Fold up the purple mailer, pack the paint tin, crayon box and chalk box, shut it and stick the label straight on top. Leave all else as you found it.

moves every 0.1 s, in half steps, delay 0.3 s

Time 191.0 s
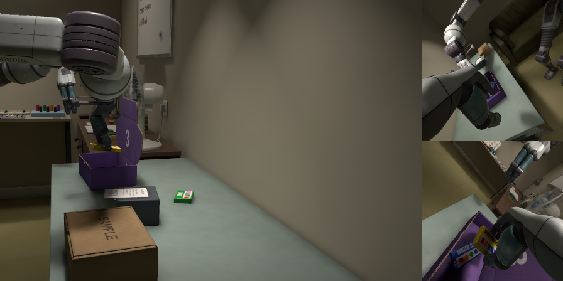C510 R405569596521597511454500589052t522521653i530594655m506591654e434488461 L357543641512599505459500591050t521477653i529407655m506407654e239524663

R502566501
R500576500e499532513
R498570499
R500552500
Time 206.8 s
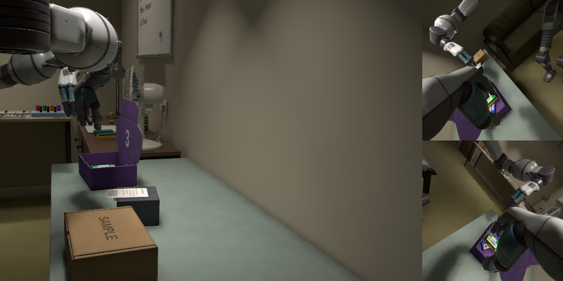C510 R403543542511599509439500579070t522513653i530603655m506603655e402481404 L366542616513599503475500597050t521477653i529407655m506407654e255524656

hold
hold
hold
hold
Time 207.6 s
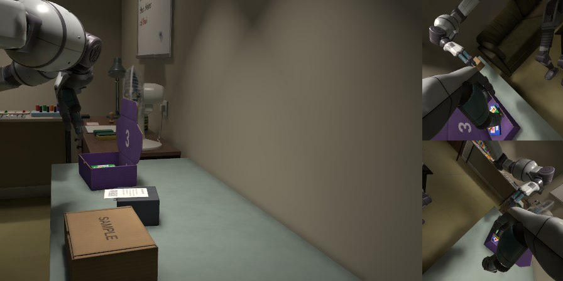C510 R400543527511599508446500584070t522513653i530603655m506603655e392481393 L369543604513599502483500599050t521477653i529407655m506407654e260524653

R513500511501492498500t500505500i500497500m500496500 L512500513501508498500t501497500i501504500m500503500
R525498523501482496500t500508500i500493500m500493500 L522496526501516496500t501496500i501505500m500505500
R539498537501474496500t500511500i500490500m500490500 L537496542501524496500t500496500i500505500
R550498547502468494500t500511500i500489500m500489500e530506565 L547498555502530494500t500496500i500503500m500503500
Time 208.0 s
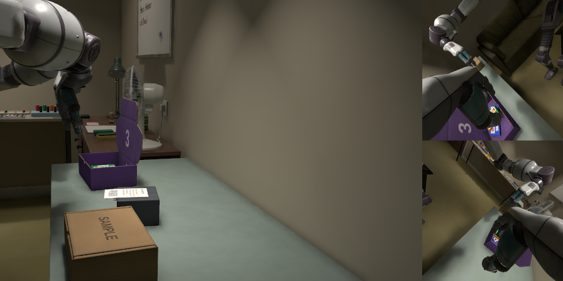C510 R400543527512599508445500584070t522513653i530603655m506603655e392481394 L369543604513599502483500599050t521477653i529407655m506407654e261524653

R555500551502464494500t499500500i500498500m500499500e532504577 L552498561503534493500t500499500m500500501
R553496551502464494500t500502500i500497500m500499500e530506578 L550496560503536493500t501492499i500506499m500502499
R552496548503464493500t500498500i500498500m500498500e526508581 L550494558503536493500t500499500i500501500m500501500
R554496549503464493500t500504500i500494500m500494500e524506587 L550492558505534493500t500497500i500502500m500502500
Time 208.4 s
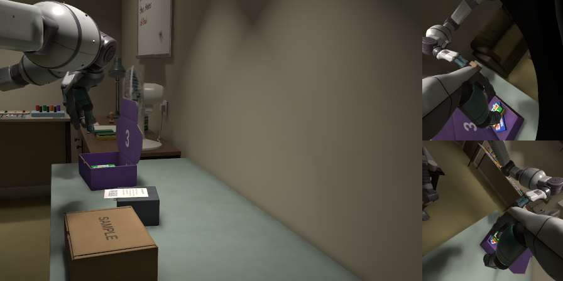C510 R409542536513598512429500570047t522525653i530592655m506592655e398482407 L377542614518598500503499600040t521473653i530412655m506412654e271523651

R554498549503464493500t500504500e521506590 L550494558505534493500t499502501i500497501m500500501e561448487
R554500549503464493500t500505500m500497500e518506591 L550498560505534493500i500498500e557432492
R553498551503464493500t500502500i500498500e515502594 L551494563505534491500e557422490
R553496551501464492500t500505499i500496499m500497499e511500599 L550494558505534491500e558424482
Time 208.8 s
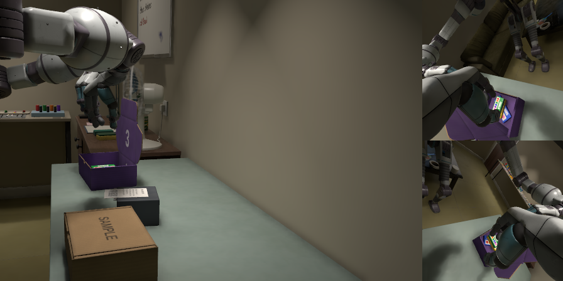C510 R421541547512598518412502548044t521524653i530589655m506589655e403484426 L388541626522597496529498596035t522470653i530415654m506413654e285516647

R554498549501464492500t500501500i500501500m500500499e508498602 L539494548505528493500e554444478
R553498546501466492500i500501500e501496601 L530494533504520495500e542460480
R542498540501472492500m500501500e498496587 L514500518e521478491
R531498529500480494500e496496565 L504498506503502499500
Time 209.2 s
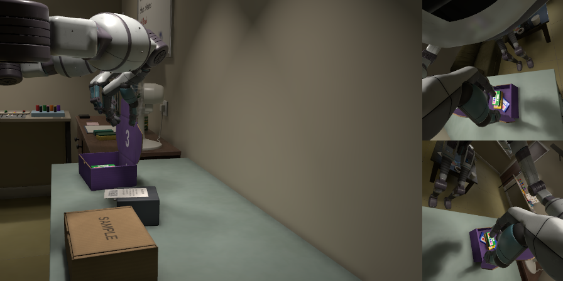C510 R432540558510597524403505522036t522529653i530585654m506586654e405485447 L399540639526596491552494585038t521471653i530413654m506413655e298501644

R518498515500490496500
hold
L501498498
R501500498501500498500
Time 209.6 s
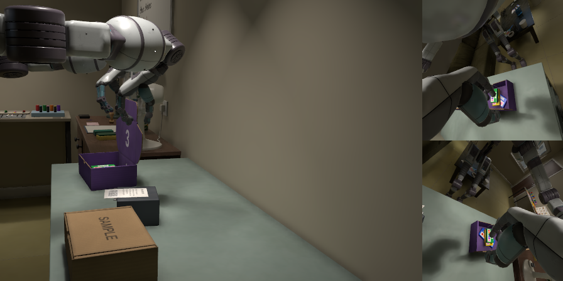C510 R440540566508596527400507503038t522528653i530587655m506587654e405485462 L402540642527596491557492582038t521471653i530413654m506413655e300499642

hold
hold
hold
hold
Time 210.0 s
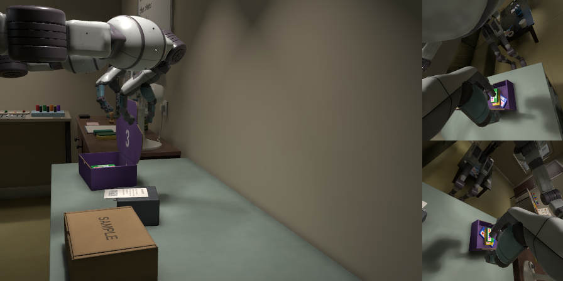C510 R441540566509596528400509502038t522528653i530587655m506587654e405485462 L402539642527596491557491582038t521471653i530413654m506413655e300499642

R501502498
hold
hold
hold
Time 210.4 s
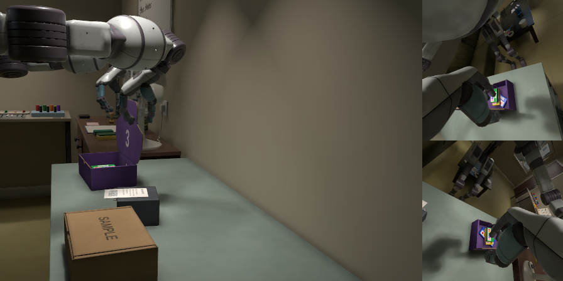C510 R441540566509596527400509503038t522528653i530587655m506587654e405485462 L402539642527596491557491582038t521471653i530413654m506413655e300499643

R500514511500494500500t500502500i500498500m500499500 L508516495500506500500t500498500i500501500m500503500
R501532520500488500500t500505500i500495500m500496500 L515532489500512500500t500495500i500504500m500506500
R499552523500482500500t500505500i500495500 L518550486500520500500t500495500
R500556522498476499500t500505500i500495500m500496500e491520552 L514556491500524500500t500495500i500504500m500506500
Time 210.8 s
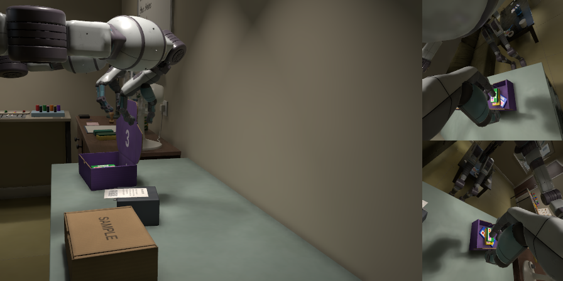C510 R441540566509596528400509501038t522529653i530586655m506587654e405485463 L402540642527596491558491581037t521471653i530413654m506413655e301499642

R499554514498476499500t500504500i500495500m500496500e490518548 L510554491500522500500t500496500i500504500m500506500
R499540508501482498500t500504500i500495500m500496500e495516535 L504542495500518500500t500496500i500504500m500506500
R497524501501490498500t500504500i500495500m500496500 L500522496502512501500t500496500i500504500m500506499
Rt500504500i500494500m500496500 L499506497t500496500i500504500m500506499
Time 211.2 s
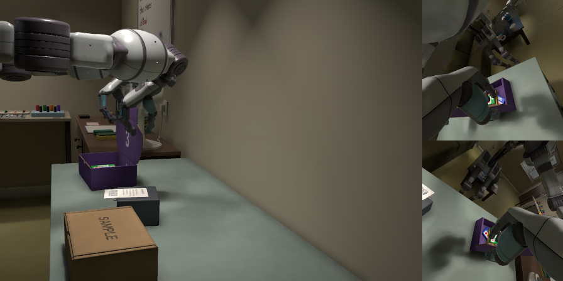C510 R441552571504596528401508485026t522535653i530580655m506582654e403490473 L405551639525596486570492571025t521465653i530418654m506421655e308502637

Rt499504500i500494500m500496500 Lt500496500i500504500m500506500
Rt499504500i500494500m500496500 Lt500495500i500505500
Rt500504500i500494500m500496500 Lt500495500i500505500m500505500
Rt500504500i500494500m500496500 Lt500495500i500505500m500505500
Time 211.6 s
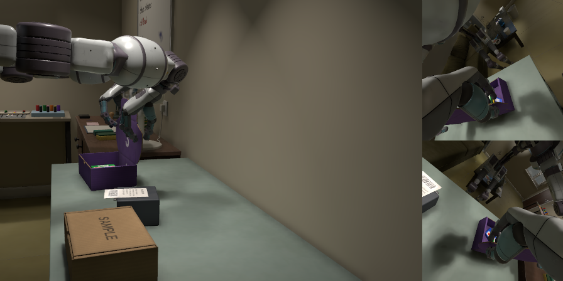C510 R440555571503596529402509481015t522539653i530573655m506577654e402492475 L405554638524596485574491567014t522460653i530423655m506428654e309503636

Rt500504500i500494499m500496500 Lt499500500i500505500m500501500
Rt500504500m500496500 Lt500501500i500505500
Rt500505500i500498500m500496500 Li500505500
Rt500500499i499500500m500499500 Li500505500
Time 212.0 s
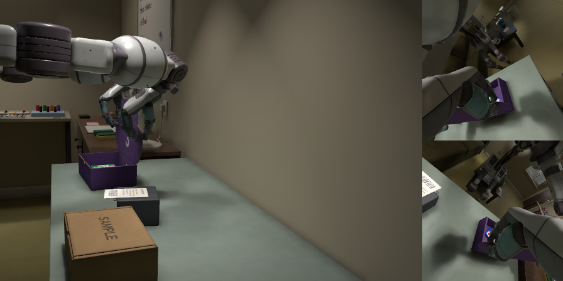C510 R440555571503596529402509481005t521544653i530566655m506572654e402492475 L405554639524596485574491567006t521457654i530429655m506432655e309503636

Rt501506498i500496498m500499499 Lt501492498i500503499m500503499
Rt501513495i500491496m500497498 Lt501485496i500506497m500505498
Rt502519493i500488495m500495497 Lt502480493i499509495m500508496
Rt502518494
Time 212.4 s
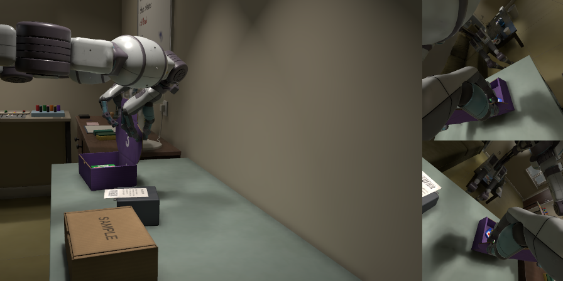C510 R440555571503596529402509481003t521545653i529565655m506571655e402492475 L405554639524596485574491567004t521457653i530435655m506431655e309503636

Rm500495498 Li499509496m501509496
R496500500500506500500 L497498497498494499500t502484495
R490500498499516502500 L492498493498482499500
R484500496501524503500 L487500489498474499500t501484495
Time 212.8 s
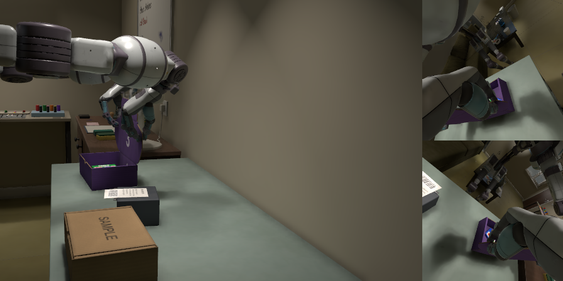C510 R440555571503596529402509481000t521547652i530564654m506570654e402492475 L405555639524596485574492567000t522453652i529435653m505432654e309503636

R480498496502532501500 L486500486498468499500
R478498496501536503500e509500439 L484500485498464499500e448516534
R478498496503536503500e506498440 L485500483498464499500e446514533
R477498498503534503500e505500442 L484500485496464499500e446516528
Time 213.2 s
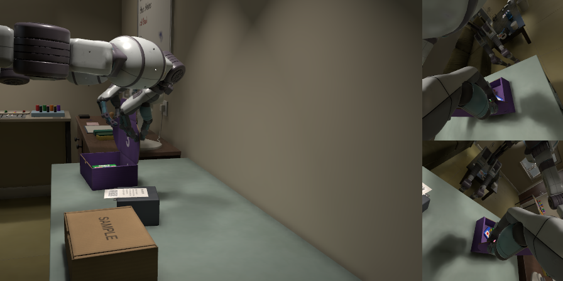C510 R438555570507596528400508498000t521547653i530564654m505570654e404493466 L403555637527596489561492579000t522453653i529436653m506432655e302506640

R478500500506534502500e503502443 L487500484494464498500
R480500501506536502500 L487502484495464496500
R480500501508536501500 L488502482495464496500
R480500503508534501500 L490502481495464496500
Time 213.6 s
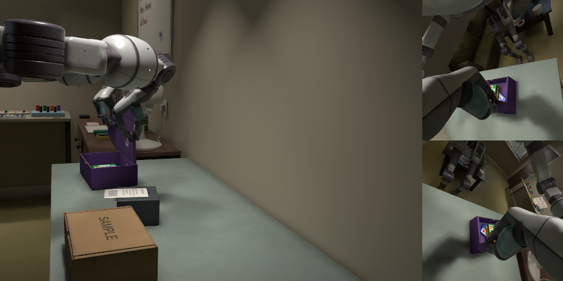C510 R433555570513595526403507524000t521547653i530563654m505570654e405492454 L400555634529596496538493592000t522453653i529436653m506433655e290509646

R480500503506534500500 L490502481496466494500
R481500504506534500500e497490452 L489502483494466493500
R481500504506534500500e498486461 L489502483494466493500
R483500506506534500500e497488464 L494504483496464494500
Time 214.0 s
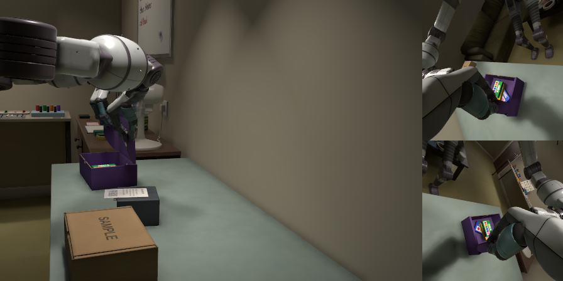C510 R429556570520594526413506549000t521547653i530563654m505570654e405493443 L398555630532595502512494599000t522453653i529435653m506434654e279513651

R486498509506536502500e498486473 L500500483497464497500
R487500510506536502500e499482480 L502502484496466499500
R491500512504534501500e499476485 L504502484497466497500e466498510
R491500512504534501500e499472491 L501502486497464497500e469494509
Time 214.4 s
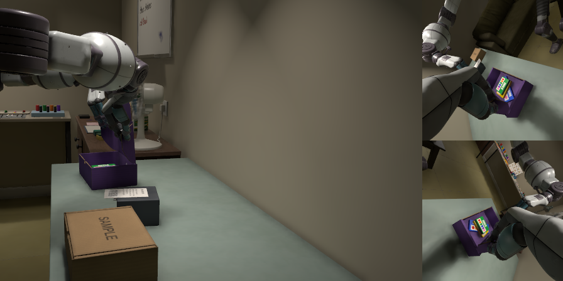C510 R426556571527594523429503570000t521547653i530563654m505570654e405490436 L397555627534594508485497599000t522453653i529435653m506433654e269515654

R489496511504536501500m501494497 L501500486497464497500e471496508
R486498509504536500500 L499502485497464497500e474500507
R484502509508534497500 L499504485498466493500e471500508
R483504506509532493500 L498506484500468489500
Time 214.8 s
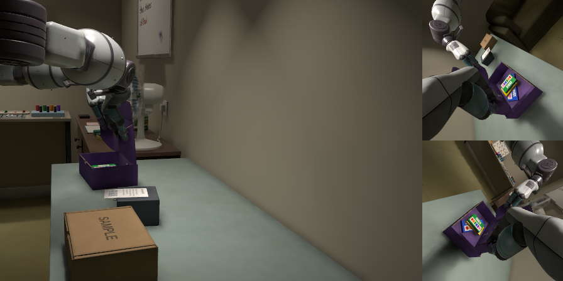C510 R424556573531593517450501586000t521547653i530563654m506571654e405483434 L398555624532594515459499591000t522453653i529435653m506434654e263514655

R478508502511528489500 L492510482504470484500
R473514498513520484500 L486516482506476479500
R467524491516510476500e496568466 L474524484511488472500
R467530485515504472500e492600454 L468532483516496470500
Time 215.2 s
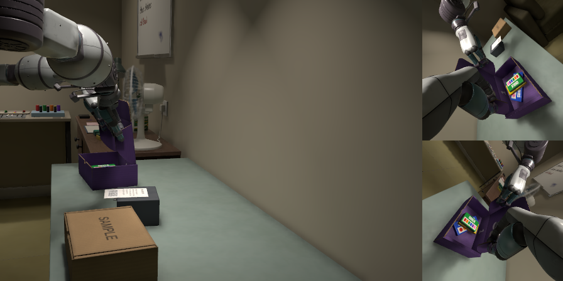C510 R421557574540591514471497596000t521547653i530563654m506571654e404477433 L397556621534591523438503579000t521453653i529435653m506433654e257515657

R470532482517502468500e487606452 L467536485517500468500
R473536481516500465500 L469540486517502466500
R476538484516498465500 L472542489519502467500
R478544485515496467500 L474546490519504469500
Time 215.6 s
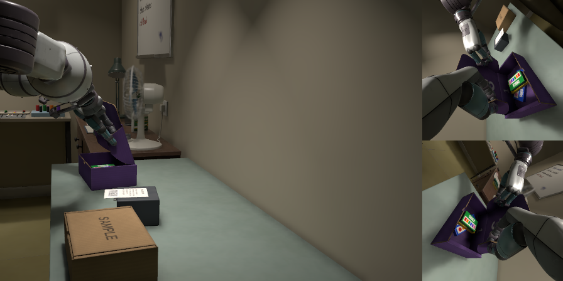C510 R415562572557579522475491596000t521547653i530564654m506570654e403494425 L392561617550579534435509575000t521453653i529435653m506433654e243518657

R481548484513496466500 L475550492520506471500
R485544483508492469500 L477548498522510476500
R492530486499488476500 L485534505520514486500
R500514489493488484500e502488490 L492518510517512496500
